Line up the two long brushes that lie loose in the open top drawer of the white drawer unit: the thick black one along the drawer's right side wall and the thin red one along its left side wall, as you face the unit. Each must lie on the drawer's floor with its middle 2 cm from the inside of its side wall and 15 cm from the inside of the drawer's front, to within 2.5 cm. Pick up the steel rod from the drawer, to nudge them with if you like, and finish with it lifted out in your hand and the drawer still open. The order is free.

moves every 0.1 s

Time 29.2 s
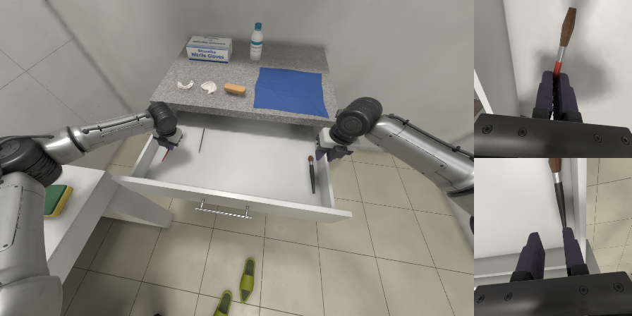C560 R574618319500600500599500484026e623573254 L427642347478597505595523479006e381578289

L468514494501493502500
L476516495
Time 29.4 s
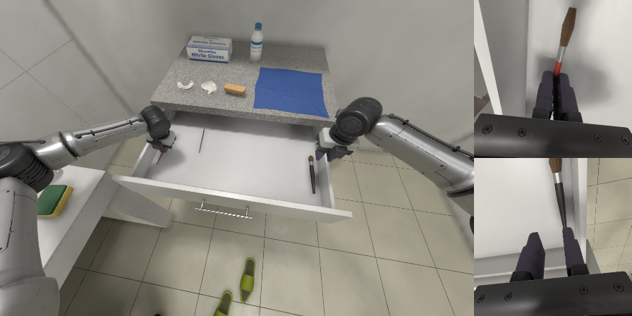C560 R574618319500600500599500484026e623573254 L420645345476597504596524485006e377579286

L483516497
L489515499
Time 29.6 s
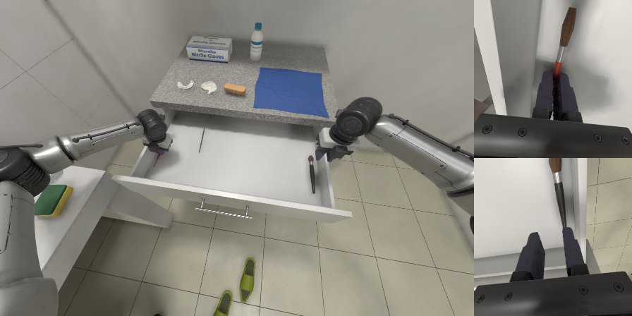C560 R574618319500600500599500484026e623573254 L416648345476597504596525485006e376580284

L495510501500500500510
hold
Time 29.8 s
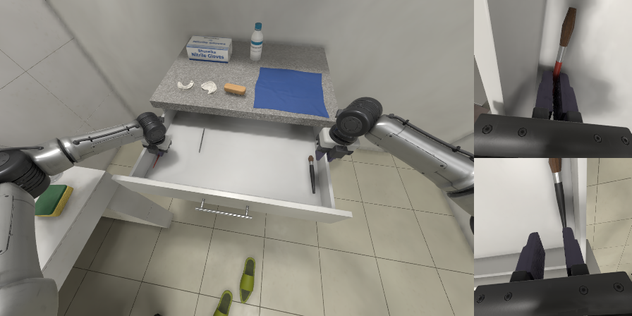C560 R574618319500600500599500484026e623573254 L415651345476597504596524485006e375581284

hold
L500500500
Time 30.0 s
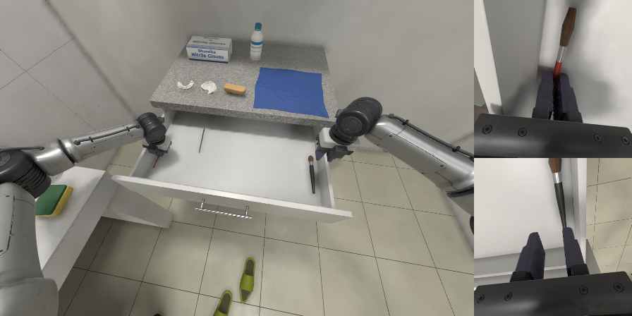C560 R574618319500600500599500484026e623573254 L415651345476597504596524485007e375581284

hold
hold
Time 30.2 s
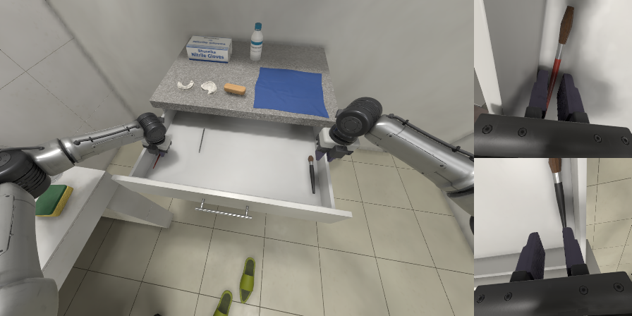C560 R574618319500600500599500484026e623573254 L415651345476597504596525485016e375581284

hold
hold
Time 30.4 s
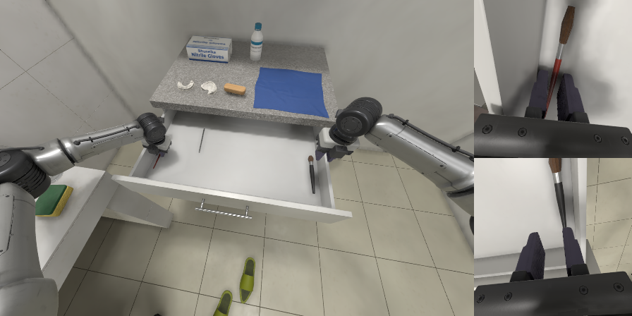C560 R574618319500600500599500484026e623573254 L415651345476597504596525485016e375581284

hold
hold
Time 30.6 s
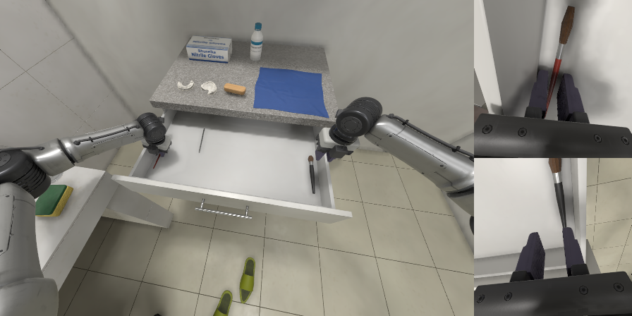C560 R574618319500600500599500484026e623573254 L415651345476597504596525485016e375581284

L504490500
L509480500500500500540
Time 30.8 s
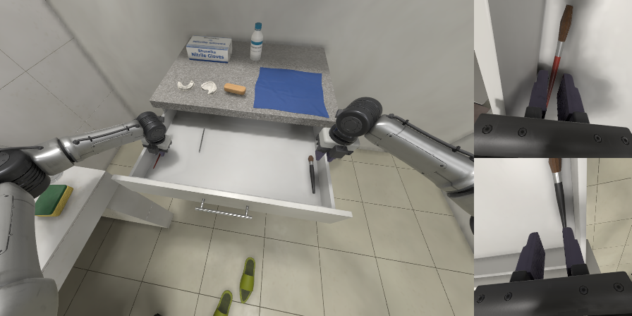C560 R574618319500600500599500484026e623573254 L416648345476597504596524485016e375581284

L518472503500499498540
L528471505500498496540
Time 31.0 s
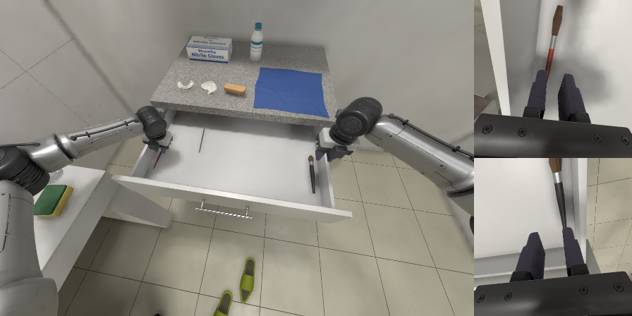C560 R574618319500600500599500484026e623573254 L420643345478597504596523486023e376579285

L539474509499497493540e517490515
L546483512499497492532
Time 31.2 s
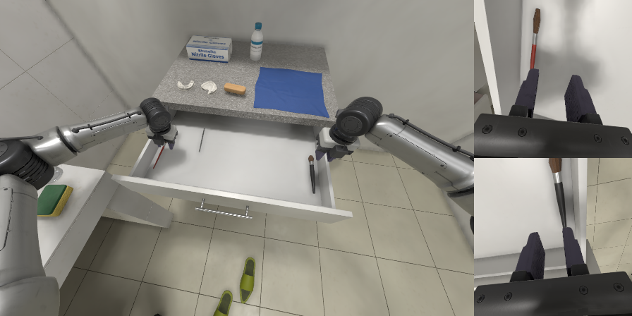C560 R574617319500600500599500484026e623573254 L429637347483598503598518488041e379576288

L549492515499497492500
L549499515499497492500
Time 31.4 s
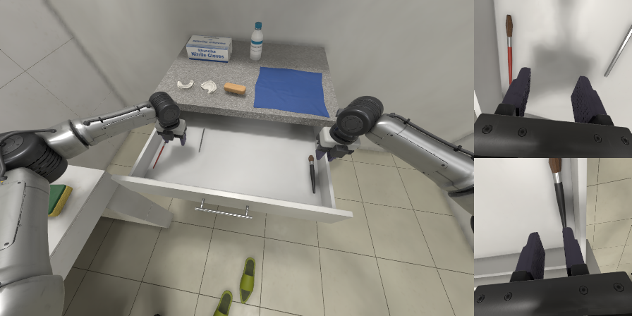C560 R574617319500600500599500484026e623573254 L439636350488599502599512490059e385576292

L546504514499497492500
L542507513499497492500
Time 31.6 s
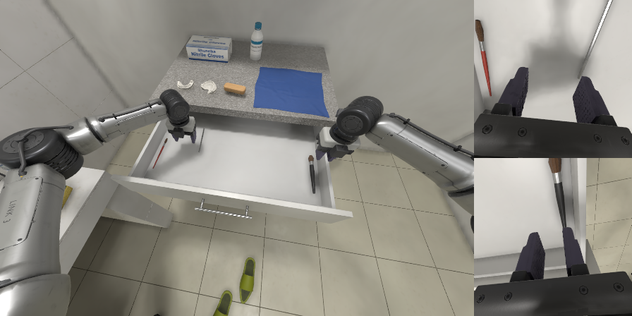C560 R574617319500600500599500484026e623573254 L448637353494600501599506492060e392578296

L536508511500498493500
L529507509500498495500
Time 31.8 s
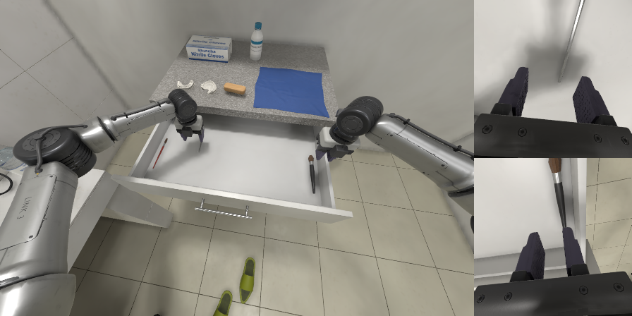C560 R574617319500600500599500484026e623573254 L456638355498600500600502493060e397580299

L516504505500499497500e512501505
L506501502
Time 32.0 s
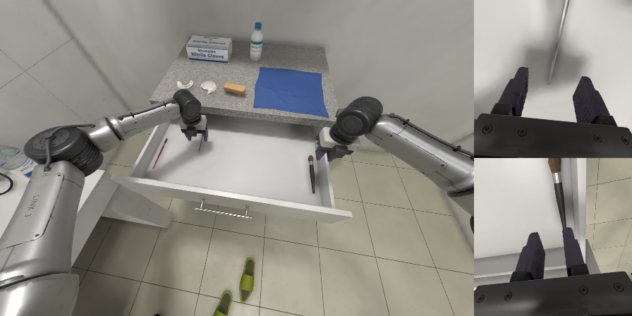C560 R574617319500600500599500484026e623573254 L458640356500600500600500494060e400582300

L499500500
hold
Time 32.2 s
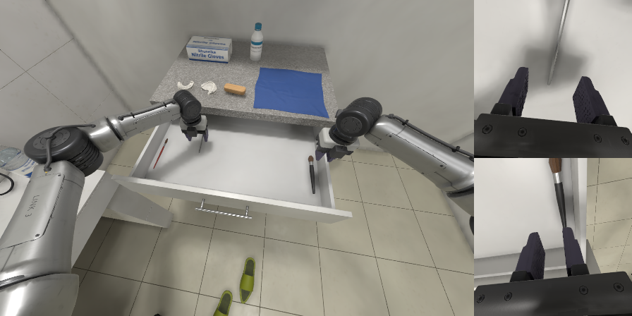C560 R574618319500600500599500484026e623573254 L458640356500600500600500494060e401581300

hold
hold
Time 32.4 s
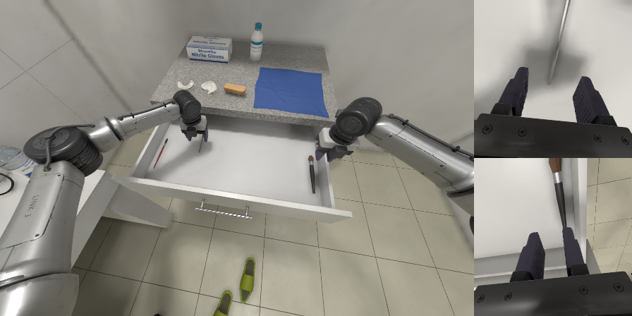C560 R574618319500600500599500484026e623573254 L458640356500600500600500494060e400581300

L501505507500500500464
L501512514
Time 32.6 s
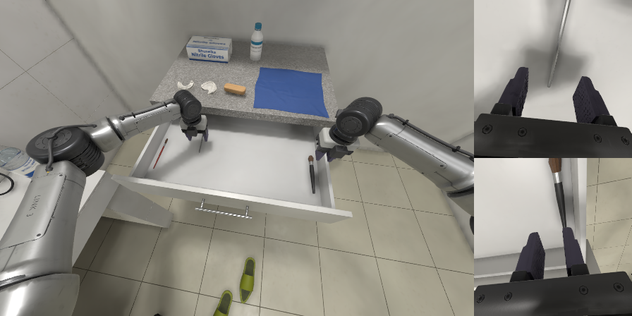C560 R574618319500600500599500484026e623573254 L458641358500600500600500494060e401581300

L502517515
L502518511
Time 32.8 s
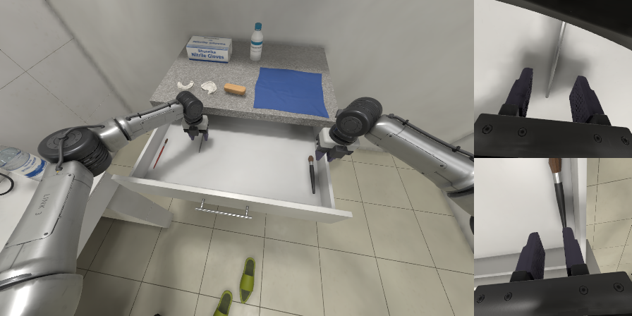C560 R574618319500600500599500484026e623573254 L459645361500600500600500494045e404583301

L501518506
L500516503500500500473
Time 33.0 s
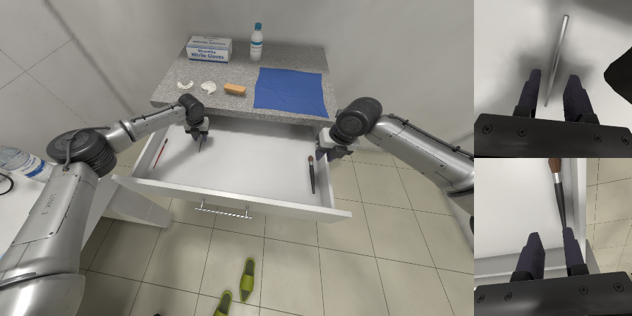C560 R574618319500600500599500484026e623573254 L459648362500600500600500494027e406585302

L500514501
L500511501
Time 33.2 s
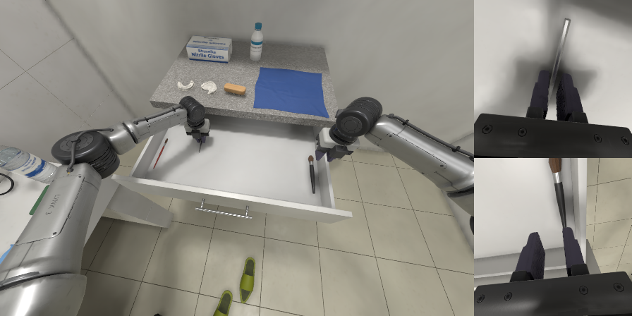C560 R574618319500600500599500484026e623573254 L459651362500600500600500494014e407587302

L500506500
L500502500
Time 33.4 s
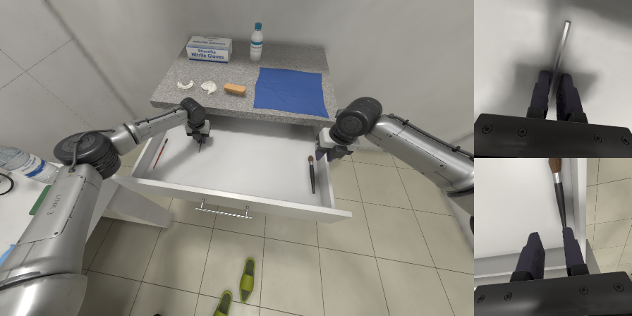C560 R574618319500600500599500484026e623573254 L459652362500600500600500494014e408588302

hold
L499500500500500500486
L500500500
hold
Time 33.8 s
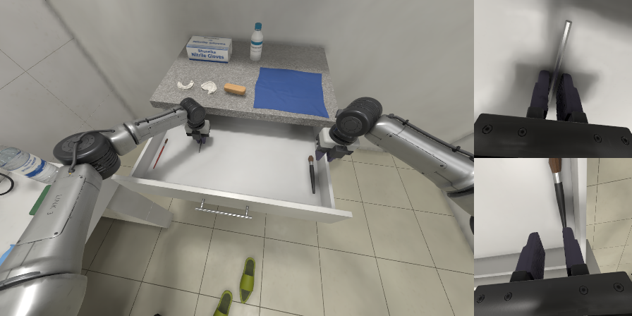C560 R574618319500600500599500484026e623573254 L459652362500600500600500494014e407588301

hold
hold
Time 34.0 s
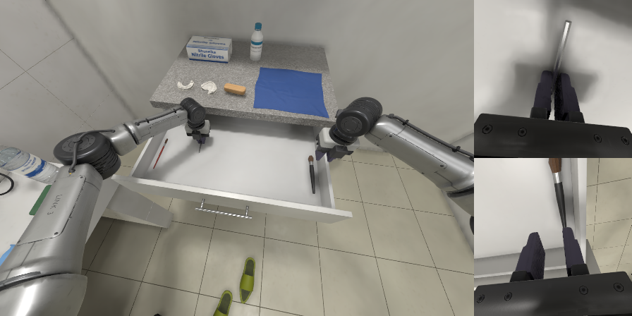C560 R574618319500600500599500484026e623573254 L459652362500600500600500494006e408588301

hold
hold
hold
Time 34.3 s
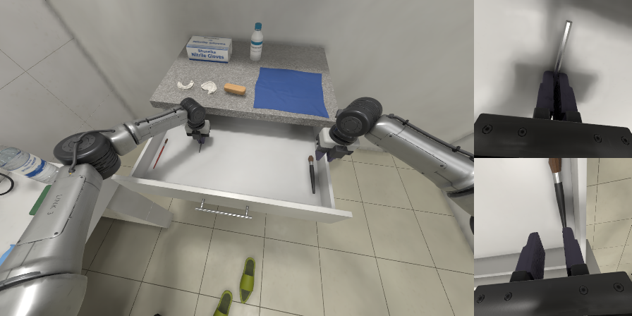C560 R574618319500600500599500484026e623573254 L459652362500600500600500494005e408588301

L500489499
L500478498
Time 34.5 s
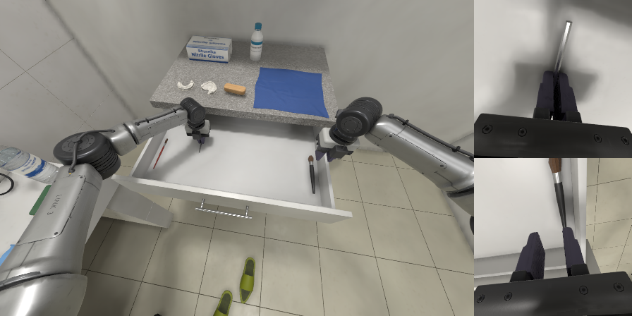C560 R574618319500600500599500484026e623573254 L459651362500600500600500494005e407587301

L499464496e490479500
L498456493
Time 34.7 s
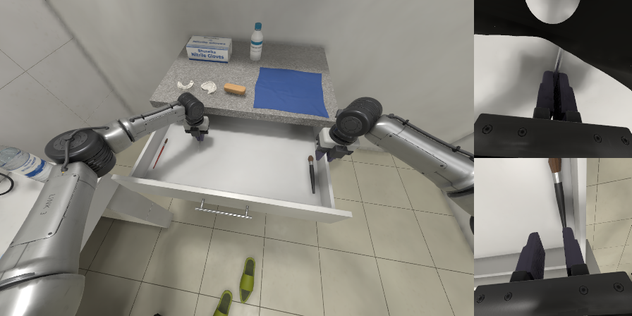C560 R574618319500600500599500484026e623573254 L459644361500600500600500494005e405584301

L498450492
L499450492
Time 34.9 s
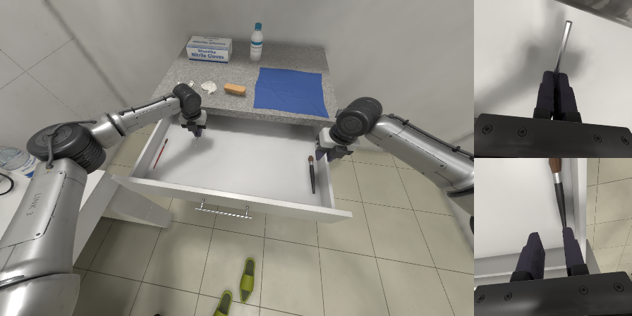C560 R574618319500600500599500484026e623573254 L459634360500600500600500494005e402579301

L500451494
L500453496
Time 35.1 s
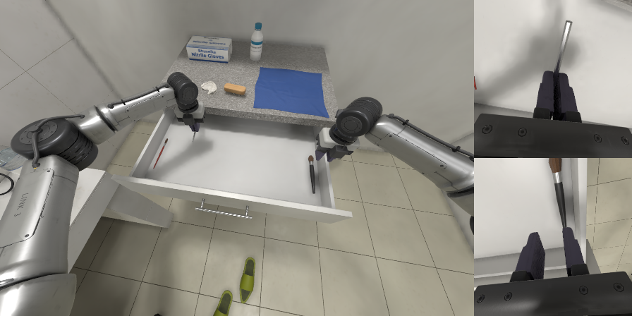C560 R574618319500600500599500484026e623573254 L458624358500600500600500494005e401574301

Re500499500 L500458497e498478499
L500463498e500480500
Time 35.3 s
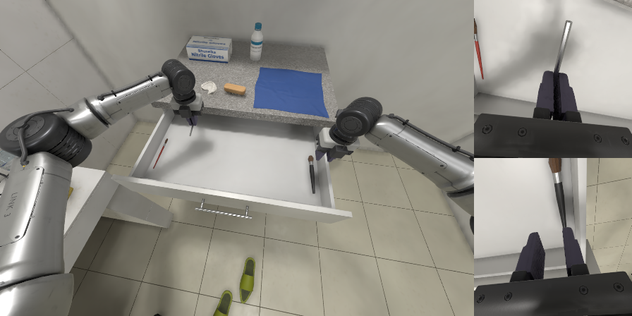C560 R574618319500600500599500484026e623573254 L459614358500600500600500494005e400570300

L499470499e501483500
L500477500e501489500
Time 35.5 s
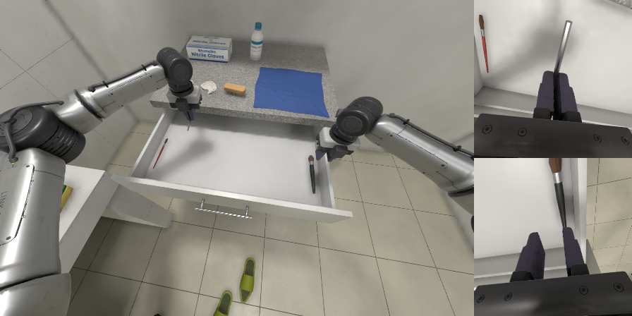C560 R574617319500600500599500484026e623572254 L458607357500600500600500494005e400565300

L500487500
hold
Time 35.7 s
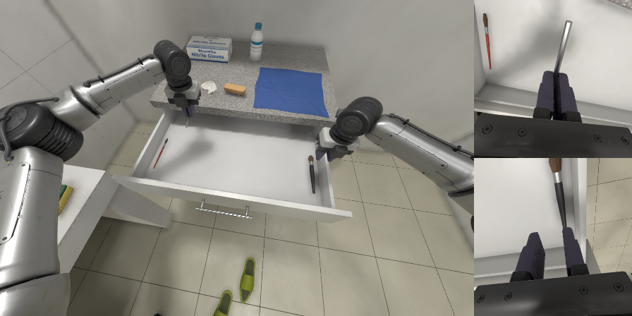C560 R574618319500600500599500484026e623573254 L458605357500600500600500494005e400565300

hold
hold
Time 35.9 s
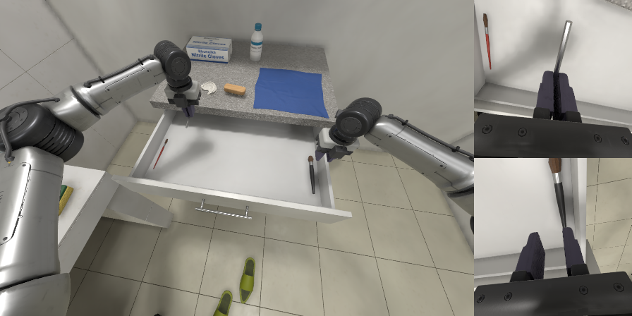C560 R574618319500600500599500484026e623573254 L458605357500600500600500494005e400565300

hold
hold
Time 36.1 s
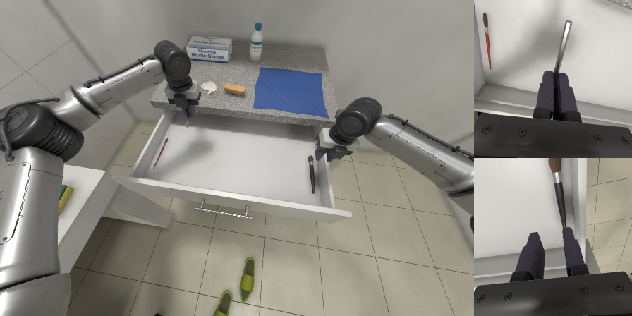C560 R574618319500600500599500484026e623573254 L458605357500600500600500494005e400565300

hold
hold
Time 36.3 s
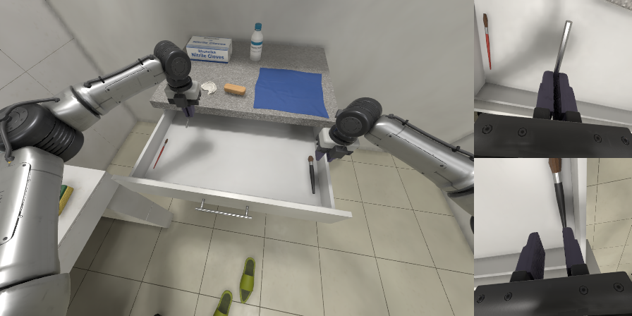C560 R574618319500600500599500484026e623573254 L458605357500600500600500494005e400565300

hold
hold
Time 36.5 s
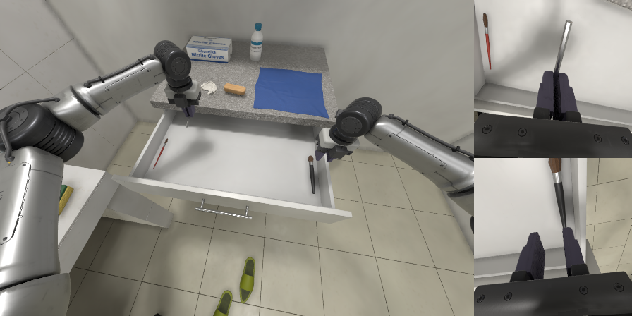C560 R574618319500600500599500484026e623573254 L458605357500600500600500494005e400565300

hold
hold
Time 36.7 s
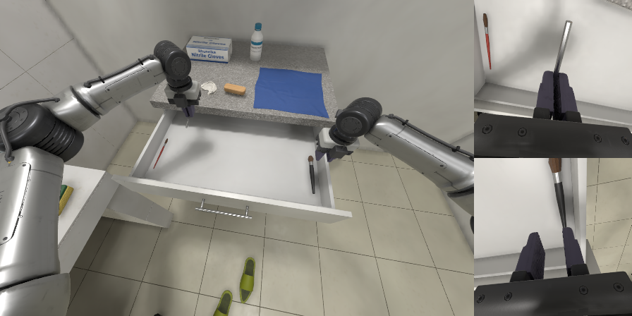C560 R574618319500600500599500484026e623573254 L458605357500600500600500494005e400565300

done
